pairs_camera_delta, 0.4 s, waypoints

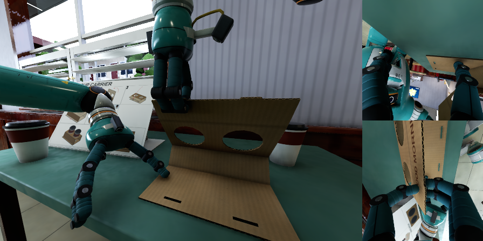R -2 -16 224, 6 95 31, -34 31 -89, 3, tips 0 -15 129, 12 5 131, -12 5 131. L -84 113 212, 58 70 -42, 58 1 81, 126, tips 0 75 146, 12 -74 147, -12 -74 147. Base. Camera 168, 0 -99 -14

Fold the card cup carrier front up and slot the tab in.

R: position x=-12 y=+9 z=-32 rotation rx=-14.1 ry=-0.6 rz=+5.0 grip=+27 thumb thumb_x=+0 thumb_y=-13 thumb_z=+1 index index_x=+0 index_y=+17 index_z=-1 middle middle_x=+0 middle_y=+18 middle_z=-1 | L: position x=-1 y=+8 z=-1 rotation rx=-2.4 ry=-0.3 rz=+2.1 grip=-9 thumb thumb_x=+0 thumb_y=-3 thumb_z=+1 | base forward=+0 left=+0 turn_left=+0.0
